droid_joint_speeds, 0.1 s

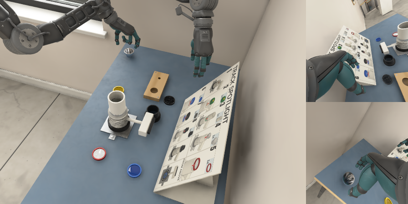R joints 27 -6 -88 85 -8 -77 70, 296 226 80, 1 1 -100, 92 39 1, 73, tips 15 3 124, 24 90 126, 6 91 125, -10 40 66. L joints 48 16 -33 60 54 -68 -36, 678 135 202, -2 3 -100, -62 79 3, 71, tips 15 -4 125, 23 -90 126, 6 -90 126, -10 -40 66. Torso joints 503. Base. Camera 893 -536 788, -32 56 -76, 84 54 4

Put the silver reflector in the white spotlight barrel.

[-0.05, -0.12, -0.03, -0.36, -0.06, 0.24, 0.06, 0.31, 0.003, 0.054, 0.000, 0.000, -0.039, 0.000, 0.000, -0.055, 0.001, 0.000, 0.000, 0.000, 0.00, 0.01, 0.00, 0.01, 0.00, 0.00, 0.00, 0.26, 0.000, 0.000, 0.000, 0.000, 0.000, 0.000, 0.000, 0.000, 0.000, 0.000, 0.000, 0.000, -0.001, 0.000, 0.000, 0.00]
